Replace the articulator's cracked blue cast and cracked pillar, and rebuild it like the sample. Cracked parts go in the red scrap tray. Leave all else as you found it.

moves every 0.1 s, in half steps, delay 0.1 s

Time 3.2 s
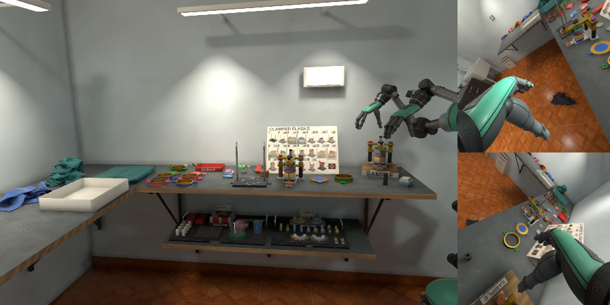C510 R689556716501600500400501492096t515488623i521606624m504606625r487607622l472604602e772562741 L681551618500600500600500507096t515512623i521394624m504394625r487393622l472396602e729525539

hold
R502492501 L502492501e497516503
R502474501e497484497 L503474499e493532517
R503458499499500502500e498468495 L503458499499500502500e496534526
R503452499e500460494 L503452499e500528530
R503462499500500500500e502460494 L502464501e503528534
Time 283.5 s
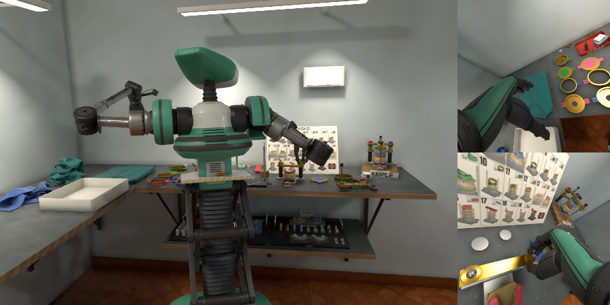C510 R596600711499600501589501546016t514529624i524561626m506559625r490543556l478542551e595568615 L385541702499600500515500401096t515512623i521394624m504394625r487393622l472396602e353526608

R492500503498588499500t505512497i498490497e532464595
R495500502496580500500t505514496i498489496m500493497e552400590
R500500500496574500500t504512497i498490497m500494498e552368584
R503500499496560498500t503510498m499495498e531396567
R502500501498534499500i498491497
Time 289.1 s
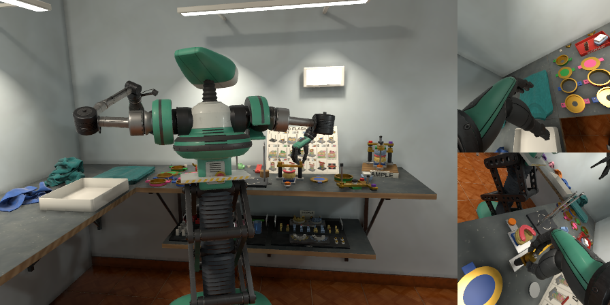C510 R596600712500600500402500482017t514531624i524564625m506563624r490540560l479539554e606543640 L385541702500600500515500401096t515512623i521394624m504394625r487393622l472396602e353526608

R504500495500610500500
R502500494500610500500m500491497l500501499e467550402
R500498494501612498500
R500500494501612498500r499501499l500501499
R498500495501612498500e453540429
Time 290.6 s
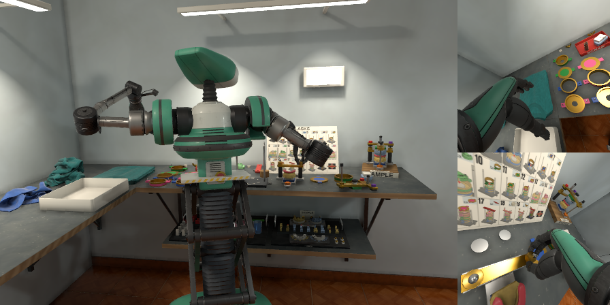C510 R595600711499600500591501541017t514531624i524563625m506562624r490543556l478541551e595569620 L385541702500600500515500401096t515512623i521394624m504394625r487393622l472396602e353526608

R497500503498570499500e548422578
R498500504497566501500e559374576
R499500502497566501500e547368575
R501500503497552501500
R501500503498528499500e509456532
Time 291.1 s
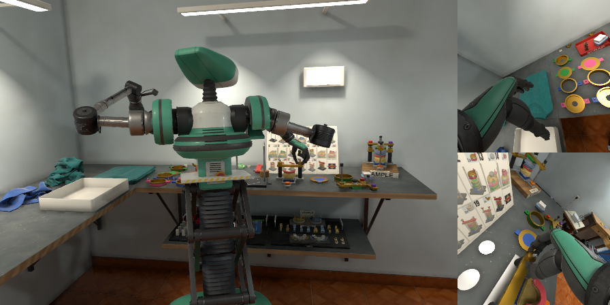C510 R595600712500600501598500478017t516530624i524563625m506561624r490543556l478541551e605551639 L385541702500600500515500401096t515512623i521394624m504394625r487393622l472396602e353525608

hold
hold
hold
Rt502514496i498490497m500495498
R499500502500492500500t501505499i499497499m500498499e502494496
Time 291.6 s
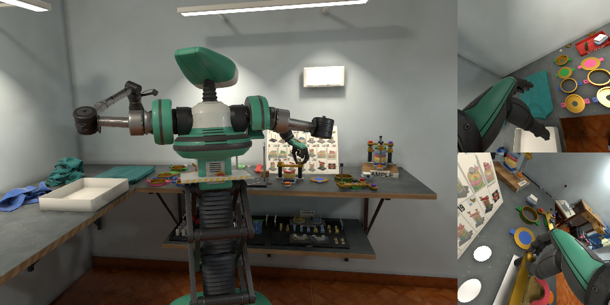C510 R595600712500600500594500466017t516530624i524563625m506561624r490543556l478541551e606545643 L385541702500600500515500401096t515512623i521394624m504394625r487393622l472396602e353525608

R497498501500470500500t500499500i500501500m500501500e501506477
R496496500500442500500t500499500i500501500m500501500
R496492498500412500500t500498500i500501500m500502500e488550413
R497486497500392500500t500497500i500501500m500502500e480550386
R498484495501382498500t500494500i500504499m500505500r500499501l500499501e466550372
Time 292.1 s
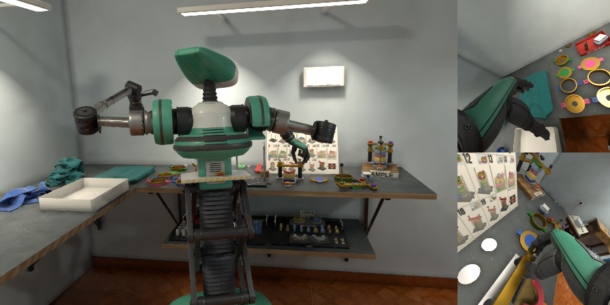C510 R594600712499600500600501501022t516529624i524567626m506564625r490543556l478541551e605551634 L385541703500600500515500401096t515512623i521394624m504394625r487393622l472396602e353526608

R500484496502380496500i500504499m500506500r500499502l501498503e459536373
R502488496502380496500t499496500m501505500r500498506l500498505e459516388
R504492495502380496500m501503500r500499504e467494413
R505496498503384499500m501500500r500497504e478486437
R507498499503388499500i500499500r500499505l501500502
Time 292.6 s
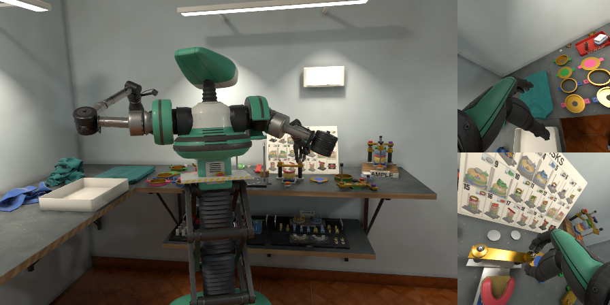C510 R594597711499600498552502586033t515523624i524572625m506572625r490541560l478539555e597557607 L385541702500600500515500401096t515512623i521394624m504394625r487393622l472396602e353526608

R506498500503392499500e499500497
R506498500503394499500l501500502e498536527
R504498502502390501500l500500502e505544552
R501498503502386501500r500500501
R500498504502382501500
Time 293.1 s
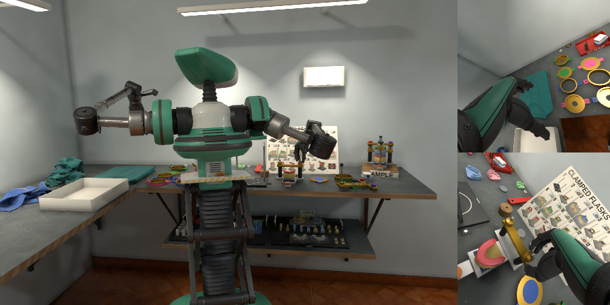C510 R596597711500600499461501592033t515523624i524571625m507571625r490540565l479539558e596560608 L385541702500600500515500401096t515512623i521394624m504394625r487393622l472396602e353526608

R500498504500380500500l500500501
R500498504500380500500
R500498504500382500500
R500500504500382500500e525416601
R498502504501382498500
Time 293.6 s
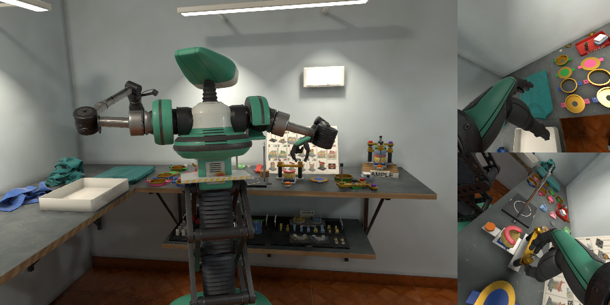C510 R596597712500600500401500514033t515523624i524571625m507571625r490540566l478539560e605551631 L385541702500600500515500401096t515512623i521394624m504394625r487393622l472396602e353526608

R497504503501382498500
R497504501500382500500
R497508501500390500500
R496516498500402500500
R497516497500430500500
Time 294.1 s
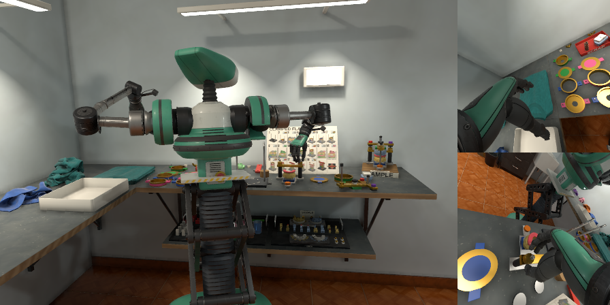C510 R595598712500600500436500423033t515523624i524571625m507571625r490540566l478539560e605529655 L385541703500600500515500401096t515512623i521394624m504394625r487393622l472396602e353526608

R499508497499464502500
R500502500
hold
hold
Rt500502500i500499500m500498500
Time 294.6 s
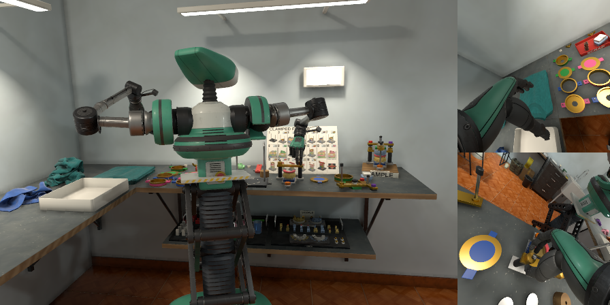C510 R595600712500600499463499407033t515523624i524571625m507571625r490540566l478539560e603525660 L385541702500600500515500401096t515512623i521394624m504394625r487393622l472396602e353526608

R502500501503500499500t500508500i500493500m500496500
Rt500509500i500491500m500496500
R500500500500502500500t500504500i500496500m500496500
Rt500498500i500496500m500496500
R500500500500504500500i499501500m500496500
R500500500500520500500t500505499i499499500m500499500
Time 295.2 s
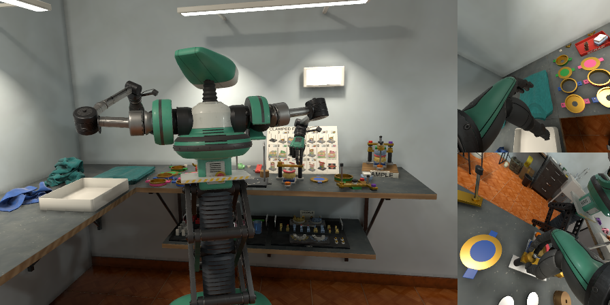C510 R595600712500600500462500407022t515527625i524564625m507565625r490540566l478539560e603525659 L385541702500600500515500401096t515512623i521394624m504394625r487393622l472396602e353526608

R502500501500544500500t501512498i499496499m499498499r500500498l501500498
R504500502500574500500r500500497
R506500502500596500500t501510498i499495499m500497499l501501497
R504498500500608500500t502510497i499493498m500495498r500500497l501500497e516576420
R503498497502610501500t502511497i498491498m500494498r500500497
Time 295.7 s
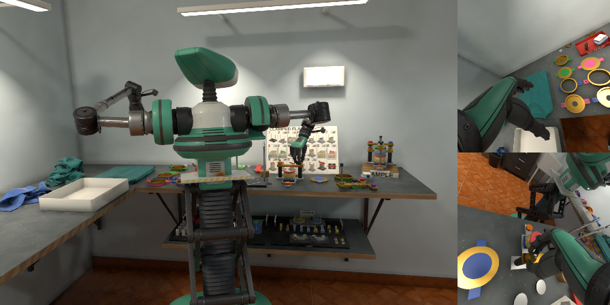C510 R596600712501600500425500434018t514531624i524564625m506564625r490540564l479539557e605531653 L385541703500600500515500401096t515512623i521394624m504394625r487393622l472396602e353526608

R503500497502610501500t502513496i498490497m500492497r500500497l500500498e497590402
R503500497500610500500r500500497l500500498
R503500497500612500500t503514495i498489496l500500498e478568400
R502500496500612500500t503516495i498488496m500490496r500501497l500501498
R502500494500612500500t503517495i498487496l500501498
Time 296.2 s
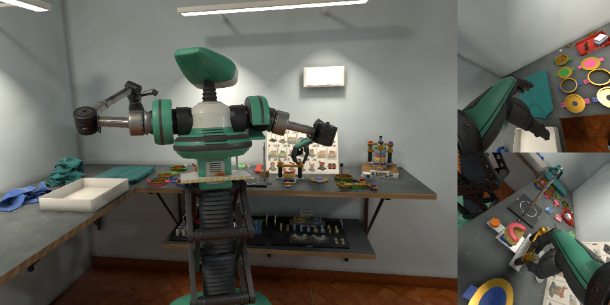C510 R596601712500600500403500524017t514532624i524564626m506564625r491540560l479539554e604552629 L385541702500600500515500401096t515512623i521394624m504394625r487393622l472396602e353526608

R502500496500610500500e464534409
R500500496500610500500m499490496r499501499l500501499
R497500497500610500500e458534435
R497500497500610500500e457540452
R496500498500610500500t504517494r500501499l500501499
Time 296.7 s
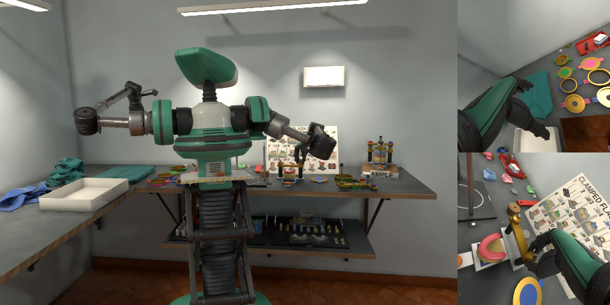C510 R596600711500600500465500594016t514532624i524563626m506564625r490541557l478541552e596562607 L385541702500600500515500401096t515512623i521394624m504394625r487393622l472396602e353526608

R496500498500612500500
R496500500500612500500
R496500500500610500500
R495500502498610499500
R495500502498612499500e532504591
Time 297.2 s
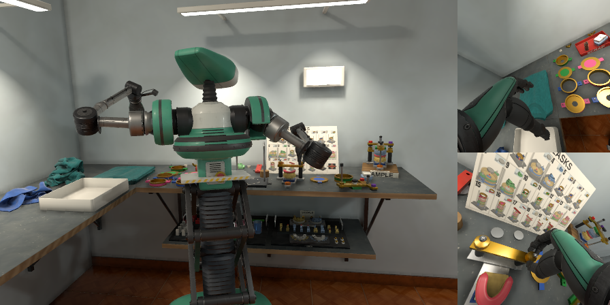C510 R595600711499600501557500582016t515532624i524564626m506563625r490542556l478542551e591569607 L385541702500600500515500401096t515512623i521394624m504394625r487393622l472396602e353526608

R495500502498608499500
R497500503498594499500
R497500503497578501500e530474586
R497500503497568501500e557404577
R499500502496566500500e566362577
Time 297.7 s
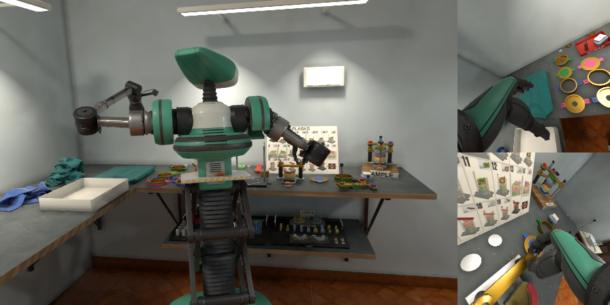C510 R595600712500600502599500510016t514532624i524563626m505564625r490542556l478542551e596570629 L385541702500600500515500401096t515512623i521394624m504394625r487393622l472396602e353526608

R499500502496564500500e546368577
R499500502496548500500e522416557
Rt505516494i497487495r500501499
hold
hold
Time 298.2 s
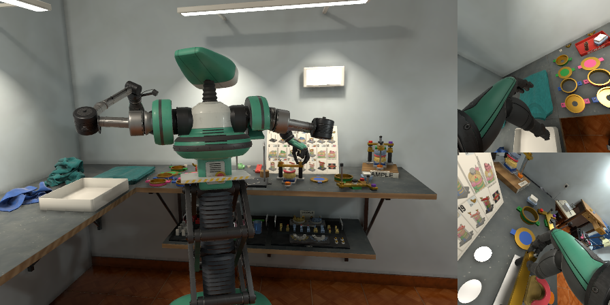C510 R595601712500600501594500466016t514532624i524563626m505564625r490542556l478542551e606546643 L385541702500600500515500401096t515512623i521394624m504394625r487393622l472396602e353526608

hold
R500500500500500500500
hold
hold
hold
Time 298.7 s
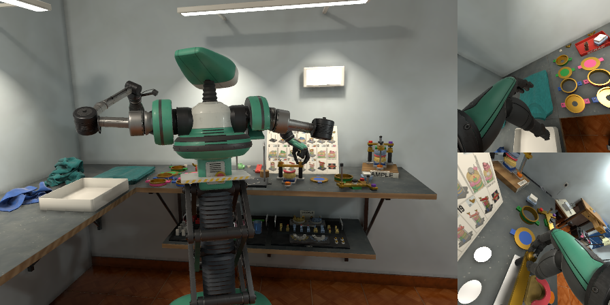C510 R595601712500600501594501465016t515532623i524563625m505563624r490543555l478542551e606547643 L385541702500600500515500401096t515512623i521394624m504394625r487393622l472396602e353526608

R497498501498498499500t503513497i498490497m501494498
R497498501498492499500t501504499i499497499m500498499
R496498500498468499500t500499500i500501500m500501500
R494496500498440499500t500499500i500501500m500501500
R494492498498412499500t500498500i500501500m500501500e489542416
R497488497500392500500t500497500i500501500m500501500e481538388
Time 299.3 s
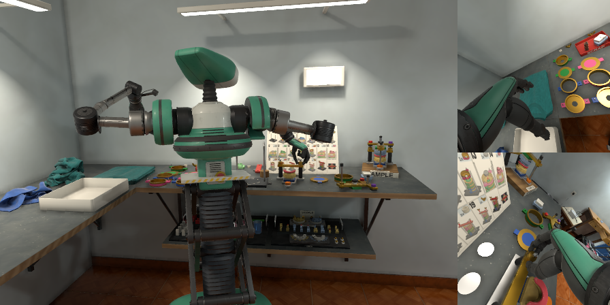C510 R595600712500600501599501484020t515531624i524567626m505565625r490543555l478542551e605550638 L385541703500600500515500401096t515512623i521394624m504394625r487393622l472396602e353526608

R500484496499382497500t500494500i499503499m500504499r500499502l500499501e472534374
R500486496500378496500t500494500i499503499m501504499e464522377
R500490496500378496500i499503499m501505500r500499505l501498505e462510387
R502494496502378496500t500497501i500501500m501502501r500499504l500499503e467494413
R503498497501382498500r500499507l501498506
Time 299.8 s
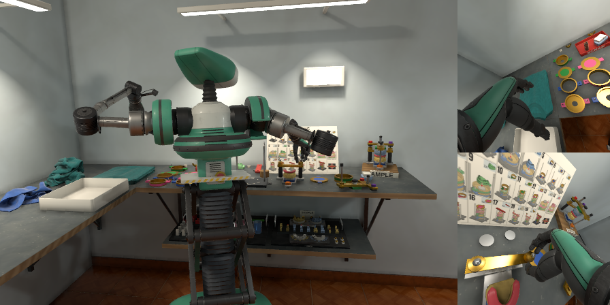C510 R594598711499600499568501573031t515524624i523571625m506571625r490542558l478541552e599557610 L385541702500600500515500401096t515512623i521394624m504394625r487393622l472396602e353526608

R503500499501386498500
R504500502503392499500r500499505l501499504e501496498
R503500503503394499500r500500502e499534528
R501500503502390501500e501558556
R499500502500384500500
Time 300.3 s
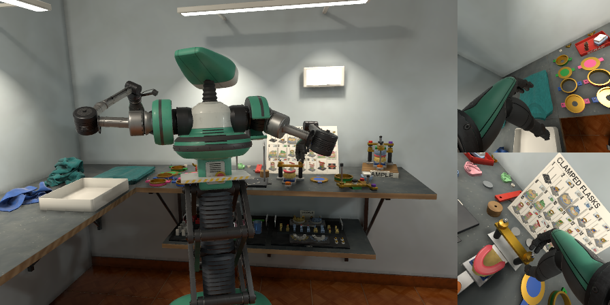C510 R596597711501600500480500598033t515523625i524571625m506571625r490540566l479539559e596557605 L385541702500600500515500401096t515512623i521394624m504394625r487393622l472396602e353526608

R500500504500380500500
R500498504500380500500
R500498504500380500500
R498498504501382498500
R498500504501382498500e527418602
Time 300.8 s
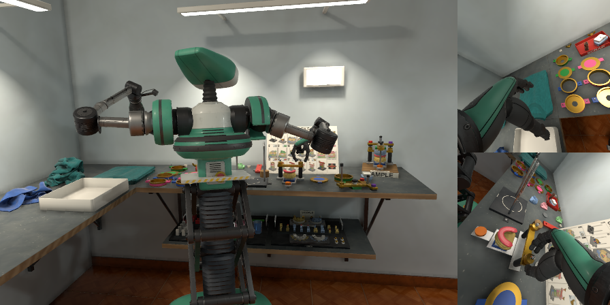C510 R596597711500600500406500534033t515523625i524571625m506571625r490540566l479539559e603556626 L385541702500600500515500401096t515512623i521394624m504394625r487393622l472396602e353526608

R498502504501382498500
R498504504498382499500
R497504503500382500500
R497508501500390500500
R496516498500402500500e485448557
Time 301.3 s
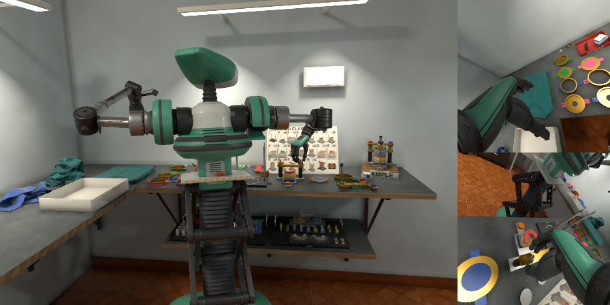C510 R596598712500600500422500437033t515523625i524571625m506571625r490540566l479539559e606533651 L385541702500600500515500401096t515512623i521394624m504394625r487393622l472396602e353526608

R497516497500430500500
R497510497500464500500
R500500500
hold
hold
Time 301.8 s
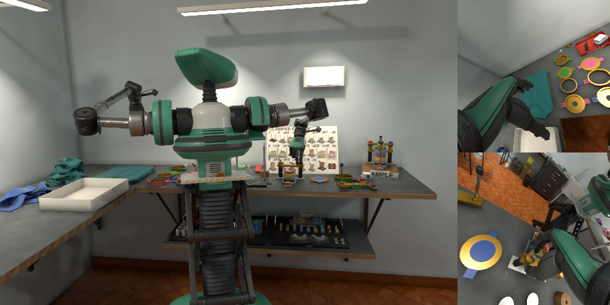C510 R595600712500600500463500407033t515523625i524571625m506571625r490540566l479539559e603526659 L385541703500600500515500401096t515512623i521394624m504394625r487393622l472396602e353526608

R497500501t500504500i500498500m500497500
Rt500506500i500493500m500495500
R498500499t500506500m500495500
Rt500505500i500496500m500495500
Rt500500499i500496500m500495500
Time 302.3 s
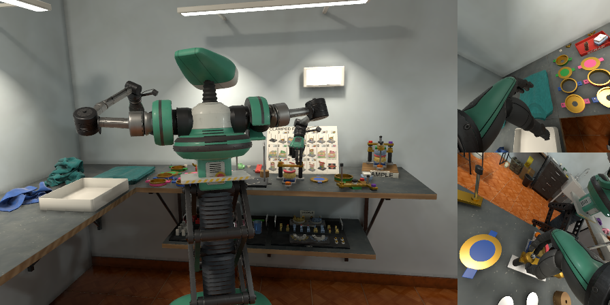C510 R595600712500600500463500407023t515527625i524565625m506567626r490540566l479539559e603526659 L385541703500600500515500401096t515512623i521394624m504394625r487393622l472396602e353526608

R500500500500504500500t501506498i500499500m500498499
R500500500500522500500t501513496i499496499m500496498r500500497l500501498
R502500501500544500500t502516496i499495498m500496497l501500497
R504500500500574500500t502515496i499494498
R506498500500598500500t504516496i499493498m500497499r500500497l501500498e516554440
